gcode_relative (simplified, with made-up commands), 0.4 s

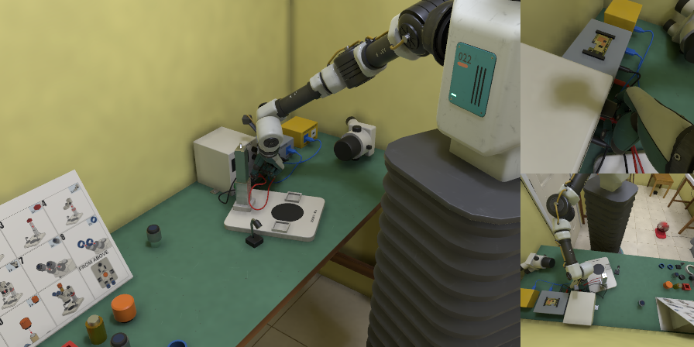R 194 -686 742, 46 -20 -86, -83 -44 -34, 0, tips 16 36 106, 19 57 108, 7 45 62, -10 43 56, -22 42 51. Base. Camera 705 593 1570, -33 -80 -51, -92 40 -4

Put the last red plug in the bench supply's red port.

G91 G1 X-0.1 Y0.3 Z0.3 A0.0 B0.0 C0.0 S5.7
M100 (thumb) 1.0 -5.2 0.3
M100 (index) -1.0 5.2 0.5
M100 (base) -0.2 0.3 0.0
